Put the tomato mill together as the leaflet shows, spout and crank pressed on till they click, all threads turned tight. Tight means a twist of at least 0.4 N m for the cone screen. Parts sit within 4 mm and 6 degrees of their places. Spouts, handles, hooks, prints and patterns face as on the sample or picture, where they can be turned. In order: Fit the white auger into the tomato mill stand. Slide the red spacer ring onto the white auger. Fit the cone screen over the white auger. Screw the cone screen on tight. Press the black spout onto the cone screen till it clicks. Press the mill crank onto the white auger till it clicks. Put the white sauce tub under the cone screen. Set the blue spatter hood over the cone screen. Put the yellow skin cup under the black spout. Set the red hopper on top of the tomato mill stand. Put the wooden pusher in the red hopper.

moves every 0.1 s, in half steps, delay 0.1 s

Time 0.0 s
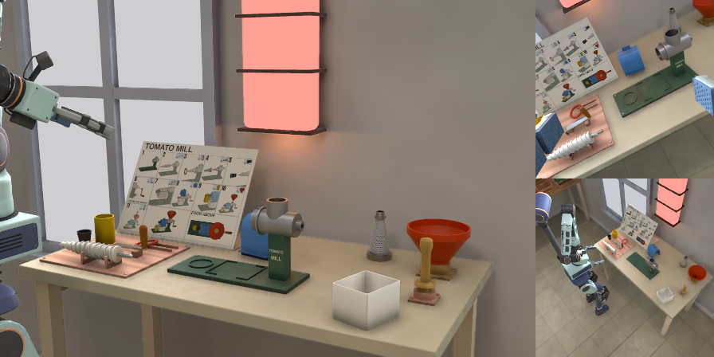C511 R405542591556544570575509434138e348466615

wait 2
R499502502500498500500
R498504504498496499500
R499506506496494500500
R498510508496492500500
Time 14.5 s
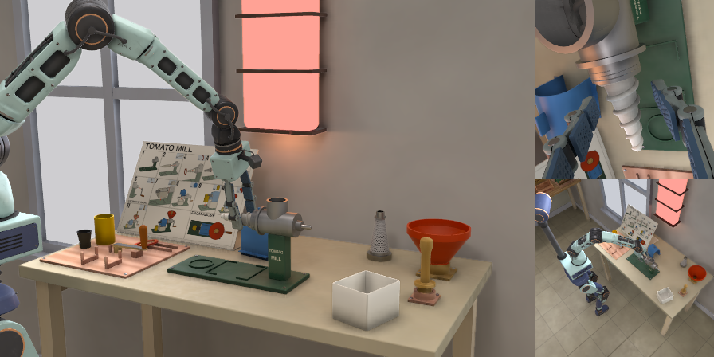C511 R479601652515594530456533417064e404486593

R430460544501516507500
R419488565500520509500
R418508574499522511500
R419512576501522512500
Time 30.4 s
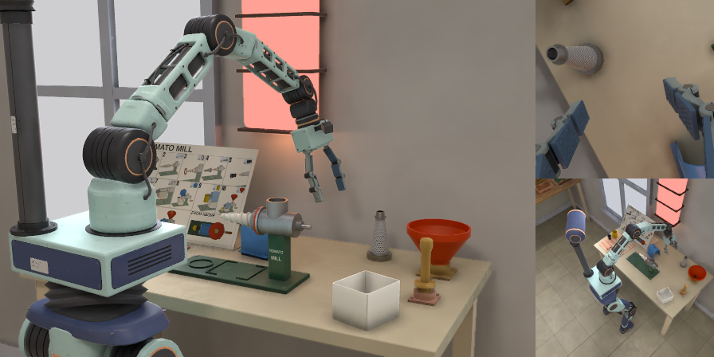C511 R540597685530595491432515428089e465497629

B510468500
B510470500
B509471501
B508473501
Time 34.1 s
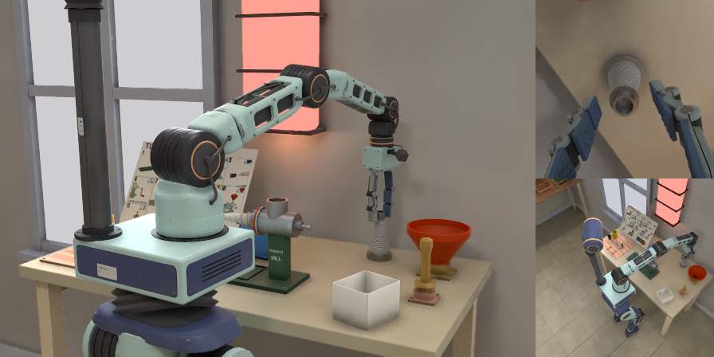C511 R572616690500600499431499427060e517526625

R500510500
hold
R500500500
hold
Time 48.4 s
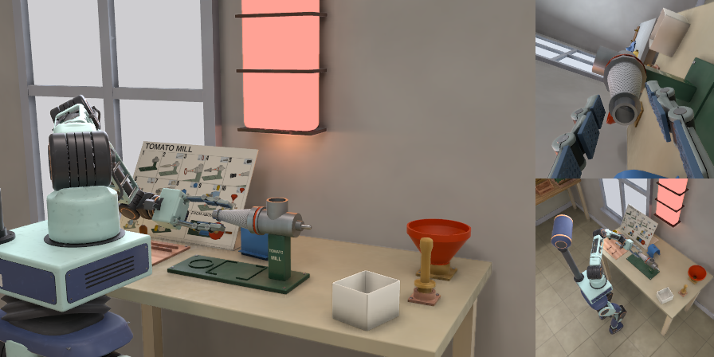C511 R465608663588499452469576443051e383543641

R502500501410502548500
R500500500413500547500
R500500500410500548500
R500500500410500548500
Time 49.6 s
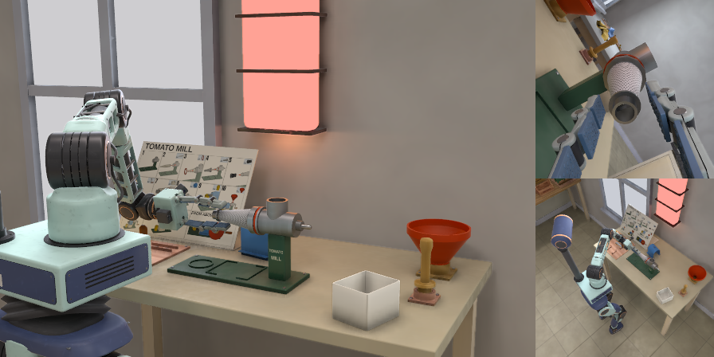C511 R465608664588499453496400494051e402538644

hold
R500502500
hold
R500500500500500500460
R500500500500500500460
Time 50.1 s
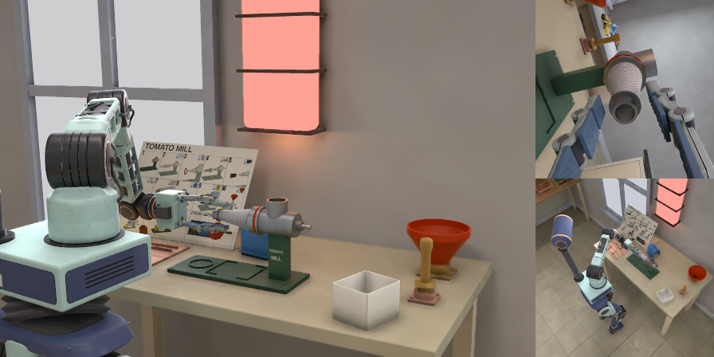C511 R465608664588499453500400502051e402538644

R500500500500500500460
R500500500500500500460
R500500500500500500469
hold
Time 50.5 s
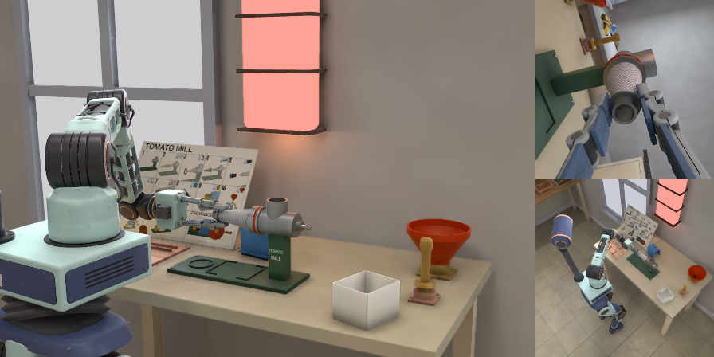C511 R465608664588499453500400502031e402538644

hold
hold
R500500500520500490500
R500500500557500470500
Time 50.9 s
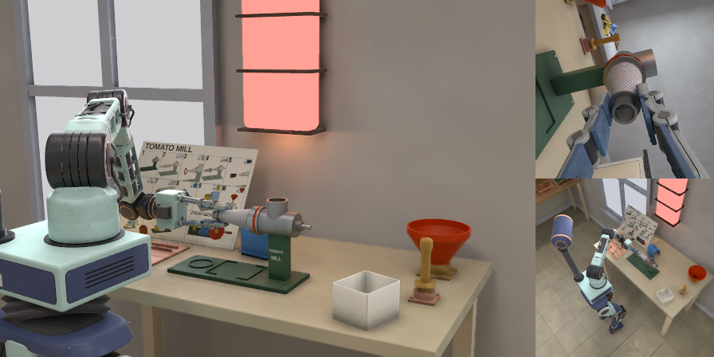C511 R465608664588499453499400501030e402538644

R500500500581500457500
R500500500587500453500
R500500500587500453500
R500500500591500450500
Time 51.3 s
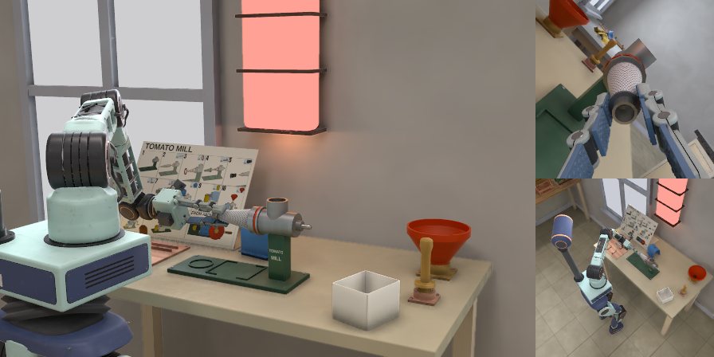C511 R465608664588499452470421447030e397539644

R500500500590500452500
R500500500588500451500
R500500500587500453500
R500498500588500451500
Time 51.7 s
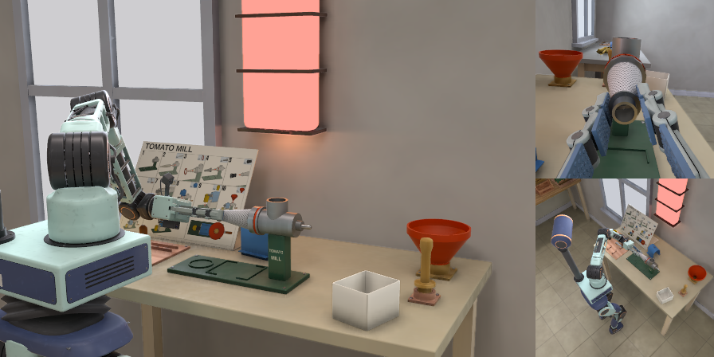C511 R465608664588499452452486413030e392541643

R498500499588500451500
R498500499587500453500
R498500499588500451500
R498500499590500452500
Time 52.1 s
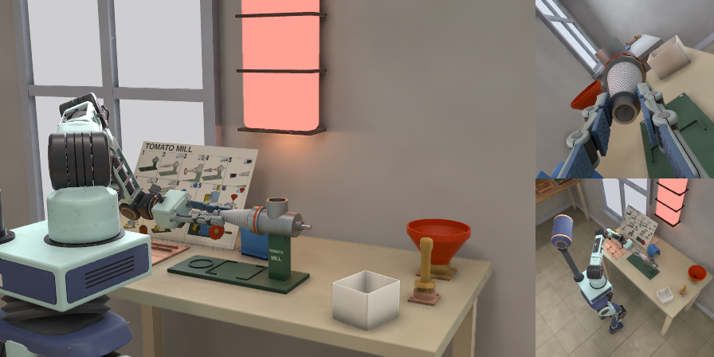C511 R465608664588499452461557428030e386543642

R498500499590500452500
R498500499590500452500
R498500499568500464500
R498500499533500483500
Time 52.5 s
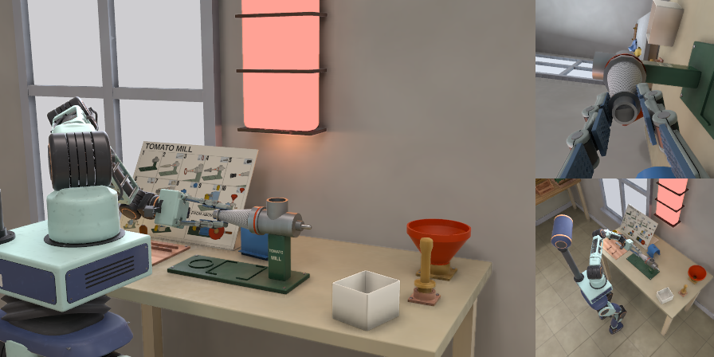C511 R465608664588500452490598481030e380546640

hold
hold
R498500499500500500521
hold
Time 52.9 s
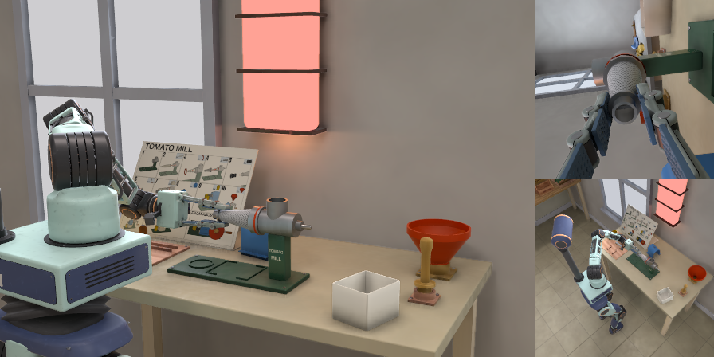C511 R465608664588500452494599489030e379546640

hold
hold
hold
hold
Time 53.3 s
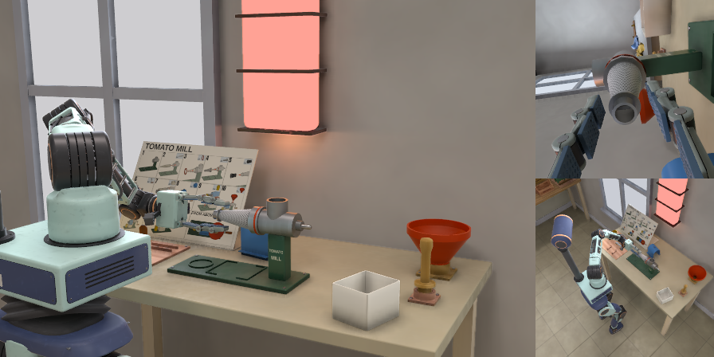C511 R465608663588500452494599489051e379546640

R501500498494500504500
R501500498463500522500
R500500500427500540500
R500500500413500547500
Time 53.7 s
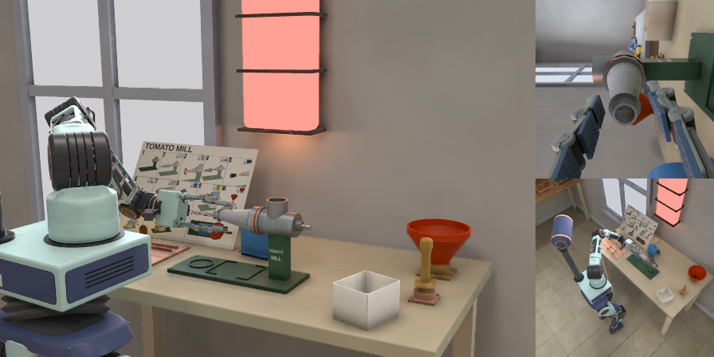C511 R465608663588500452479590462051e382544641

R500500500410500548500
R500500500408500549500
R502500501408500549500
R500500500409500550500
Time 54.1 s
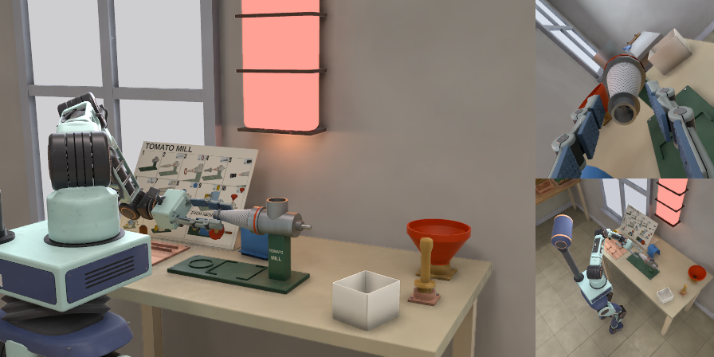C511 R465608663588499452455535418051e389541642

R500500500409500550500
R500500500410500548500
R500500500410500548500
R500500500409500550500
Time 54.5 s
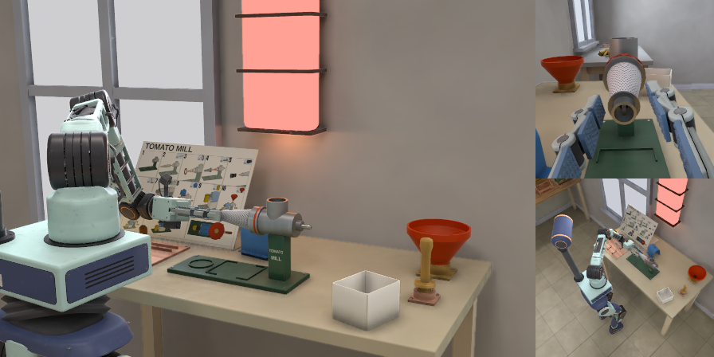C511 R465608663588499452456458420051e395539643

R500500500410500548500
R500500500410500548500
R500500500408500549500
R502500501409500550500
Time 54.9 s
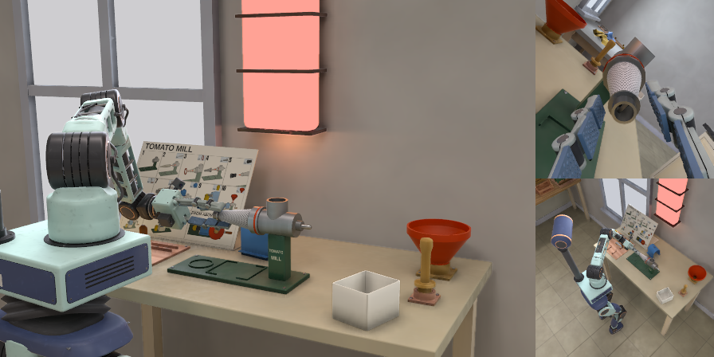C511 R465608663588499452482407469051e400539644

R500500500416500546500
R500500500449500528500
R500502500481500511500
R500502500497500501500
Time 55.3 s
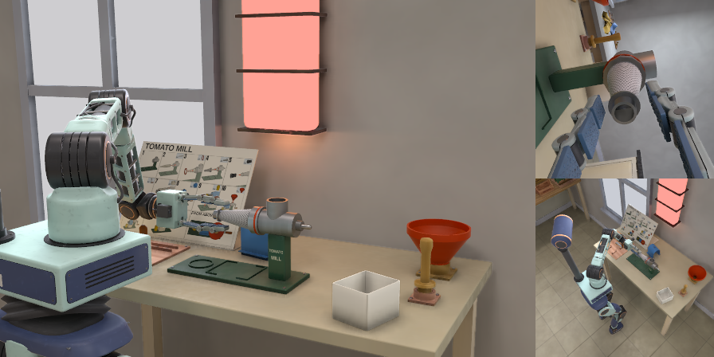C511 R465608664588499452504401509051e403538644

R501500498
hold
R500500500500500500460
R500500500500500500460
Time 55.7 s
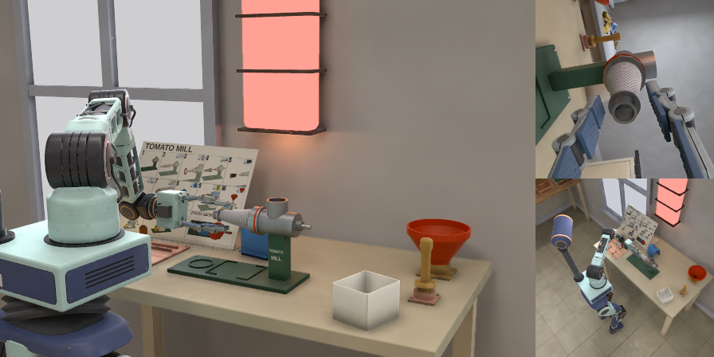C511 R465608663588499452504400509051e403538644

R500500500500500500460
R500500500500500500460
R500500500500500500468
hold
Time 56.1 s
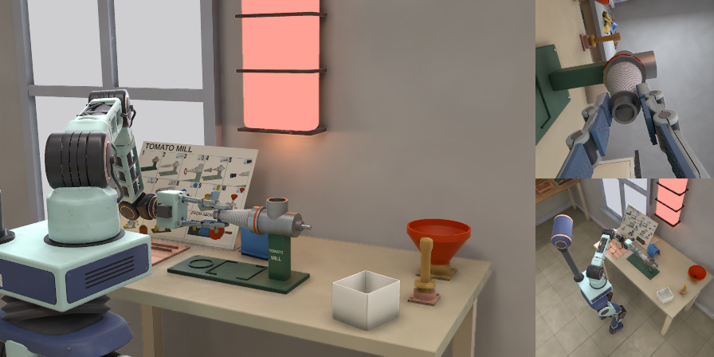C511 R465608663588499452504400509031e403538644

hold
hold
R500500500506500496500
R500500500536500482500
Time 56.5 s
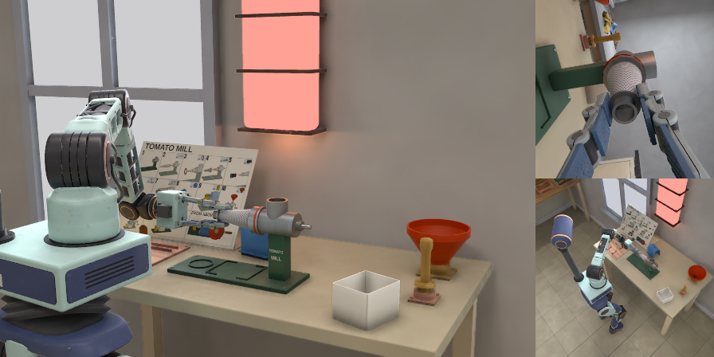C511 R465608663588499452503400508030e403538644

R500500500566500465500
R500500500578500458500
R500500500581500457500
R500500500582500455500
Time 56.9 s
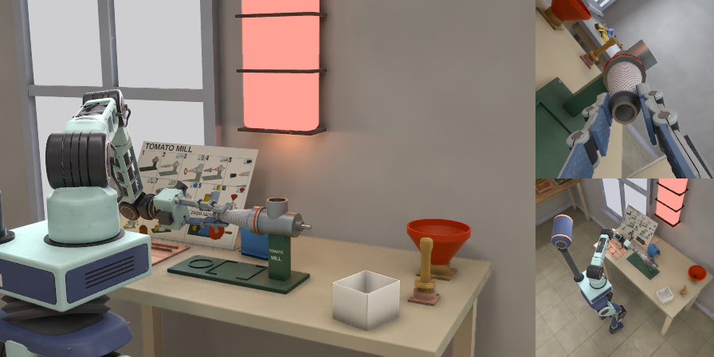C511 R465608663588499452475414456030e399539644

R500500500584500454500
R498500499582500455500
R498500499583500456500
R498500499581500457500
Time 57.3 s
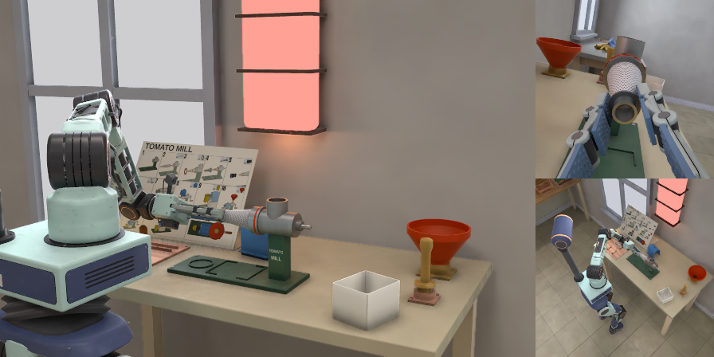C511 R465608663588499452455461420030e395540643

R498500499582500455500
R498500499582500455500
R498500499582500455500
R498500499583500456500
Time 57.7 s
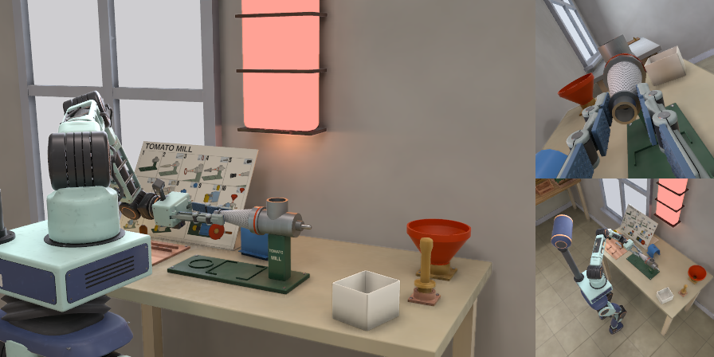C511 R465608663588500452455536418031e389541642

R498500499584500454500
R496500498575500459500
R496500498566500465500
R496500498565502467500
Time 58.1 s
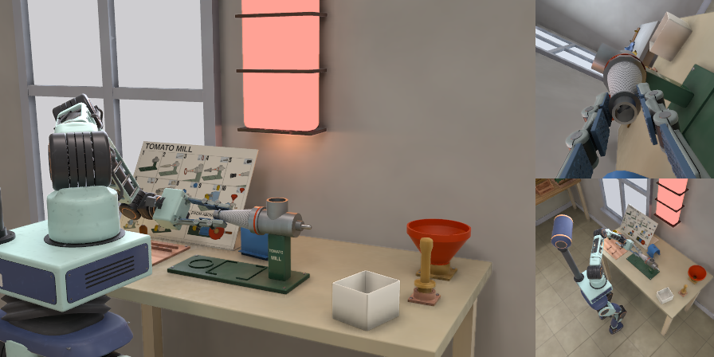C511 R465608663588500452471580447031e384543641

R497502501560500469500
R497502501536500482500
hold
R497502501506500496500
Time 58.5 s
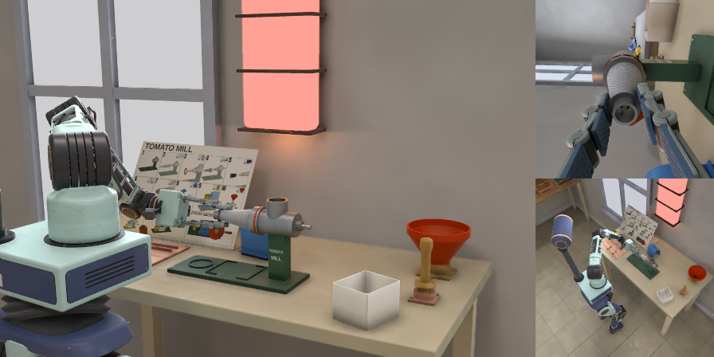C511 R465608663588500452486596476030e381544641

hold
hold
R497502501510500494500
R497502501520500490500
R497502501538500481500
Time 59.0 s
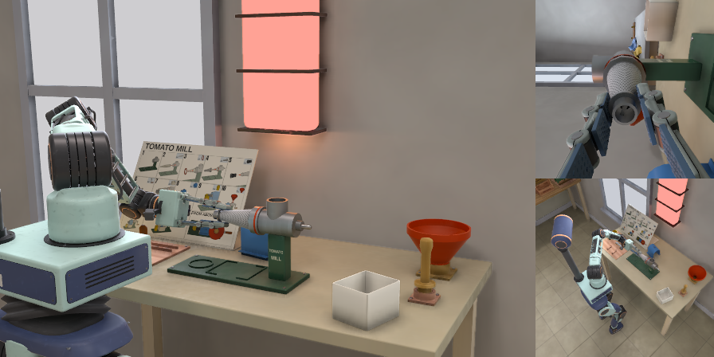C511 R465608663588500452489597479030e380545640

R497502501553500472500
R497502501560500467500
R497502501555500469500
R497502501534500481500
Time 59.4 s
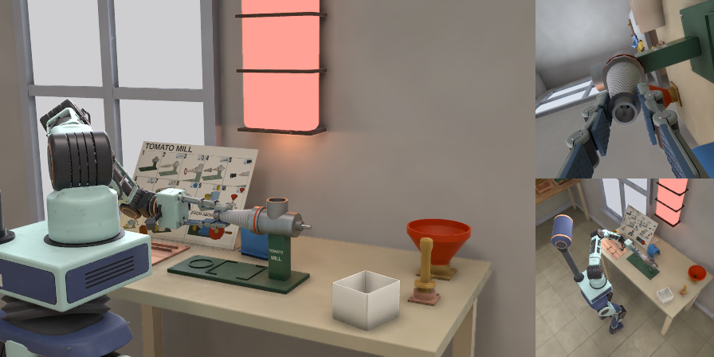C511 R465608663588500452508598516031e377547639

hold
R497502501506498496500
hold
hold
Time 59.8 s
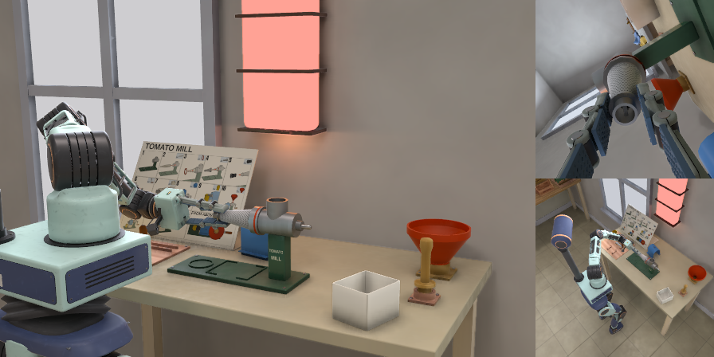C511 R465608663588500453513596525030e376548639

R497500501504500500525
hold
hold
hold
